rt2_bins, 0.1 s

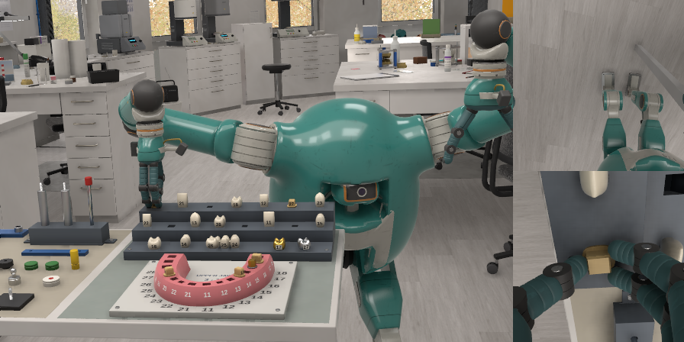R 247 -466 87, 0 0 -100, 98 -18 0, 14, tips 0 -16 146, 12 15 147, -12 15 147. L 499 199 208, 0 0 -100, 0 -100 0, 126, tips 0 75 145, 12 -74 147, -12 -74 147. Base. Camera 1867 -270 510, -97 2 -22, 3 100 -4

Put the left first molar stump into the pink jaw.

0 128 128 128 128 128 128 255 128 125 128 128 128 128 128 127 128 128 128 128 128 128 128 0 128 128 128 128 128 128 128 128 128 128 128 128
